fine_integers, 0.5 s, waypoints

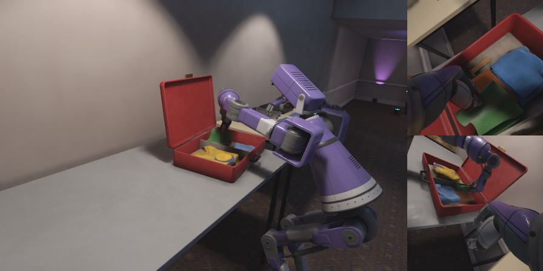R 470 -328 183, 5 7 -100, 57 81 8, 30, tips 15 24 124, 21 69 125, 4 69 125, -12 70 122. L 602 14 102, -14 55 -82, -22 79 57, 1, tips 16 -34 125, 22 -52 126, 4 -50 126, -13 -47 122. Base. Camera -375 1321 604, 62 -72 -31, -74 -67 9
47046,-32797,18291,9410,29683,1235,3007,1472,2403,12430,2065,6904,12543,413,6915,12541,-1248,6965,12183,60169,1421,10213,3856,-29042,-9083,147,1555,-3449,12460,2228,-5194,12618,446,-4997,12612,-1275,-4686,12153,0,0,0

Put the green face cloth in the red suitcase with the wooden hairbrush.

47051,-32792,18291,9408,29683,1236,3022,1494,2440,12500,2065,6895,12594,416,6897,12535,-1246,6972,12180,60850,-1033,8377,3796,-29577,-7669,0,2205,-8118,9711,1737,-2126,10915,587,-3499,11687,-1271,-4667,12143,7,6,2
